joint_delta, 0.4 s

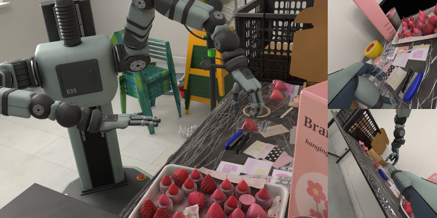R joints 105 24 73 104 11 -7 -77, 450 129 807, 2 47 -88, 19 87 46, 24, tips 47 87 62, 22 118 84, 4 129 85, -15 122 82. L joints 148 2 -50 99 -39 -12 10, 522 438 866, 7 -10 -99, -93 -38 -2, 52, tips 12 -7 104, 20 -72 105, 5 -71 105, -9 -34 55. Torso joints 498. Camera 1312 36 1336, -87 19 -46, 25 96 -9

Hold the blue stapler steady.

R500498500498501500501499t500500501i500502497m500500500r500500500 L498421532549601511676501t500500500i500499500m500500500r500500500
